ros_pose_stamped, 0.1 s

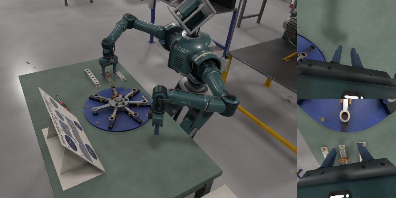R 493 -188 103, 1 0 -100, 97 26 1, 66. L 406 429 140, 0 0 -100, 42 91 0, 28. Base. Camera 765 1191 955, -30 -74 -60, -94 34 4
right_pose: {position: {x: 0.4933, y: -0.1880, z: 0.1032}, orientation: {x: 0.608, y: 0.794, z: 0.004, w: 0.002}}
right_gripper: {position: 0.0663}
left_pose: {position: {x: 0.4059, y: 0.4291, z: 0.1401}, orientation: {x: -0.214, y: -0.977, z: 0.001, w: 0.000}}
left_gripper: {position: 0.0277}
base: {forward: 0.0000, left: 0.0000, turn_left: 0.000}

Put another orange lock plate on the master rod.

right_pose: {position: {x: 0.4895, y: -0.2473, z: 0.1012}, orientation: {x: 0.622, y: 0.783, z: -0.002, w: 0.000}}
left_pose: {position: {x: 0.4058, y: 0.4291, z: 0.1397}, orientation: {x: -0.214, y: -0.977, z: 0.001, w: 0.000}}
base: {forward: -0.0001, left: 0.0002, turn_left: 0.000}
